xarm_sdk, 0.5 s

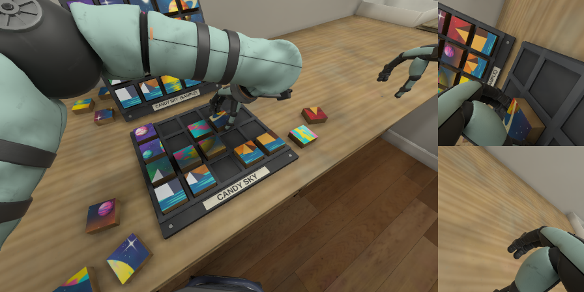R 676 -416 85, 0 0 -100, 100 0 0, 61, tips 12 2 105, 18 76 105, 4 76 105. L 584 31 31, -19 28 -94, -83 -56 0, 46, tips 13 -8 105, 18 -67 105, 3 -67 105. Base. Head 4 32. Camera 258 5 333, 61 7 -79, 7 -100 -3
right.set_servo_cartesian([675.8, -415.9, 84.9, 179.9, -0.1, 90.2])
right.set_gripper_position(647)
right.move_thumb(12.5, 2.5, 104.6)
right.move_index(17.9, 76.4, 105.4)
right.move_middle(3.6, 76.4, 105.3)
left.set_servo_cartesian([584.4, 30.8, 30.9, -179.8, 19.9, -55.9])
left.set_gripper_position(488)
left.move_thumb(12.6, -8.1, 104.6)
left.move_index(17.7, -66.8, 105.2)
left.move_middle(3.4, -67.2, 105.4)
base.move(0.0, 0.0, 0.0)
head.move(4.3, 32.4)

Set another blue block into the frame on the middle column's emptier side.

right.set_servo_cartesian([676.3, -415.8, 84.3, 180.0, 0.0, 90.2])
right.set_gripper_position(649)
right.move_thumb(12.6, 2.2, 104.5)
right.move_index(17.8, 76.0, 105.3)
right.move_middle(3.9, 76.8, 105.3)
left.set_servo_cartesian([584.3, 31.4, 32.6, -180.1, 20.0, -56.0])
left.set_gripper_position(552)
left.move_thumb(12.6, -5.3, 104.6)
left.move_index(17.3, -70.5, 104.9)
left.move_middle(3.3, -70.3, 105.4)
base.move(-0.1, 0.1, 0.0)
head.move(4.3, 32.3)
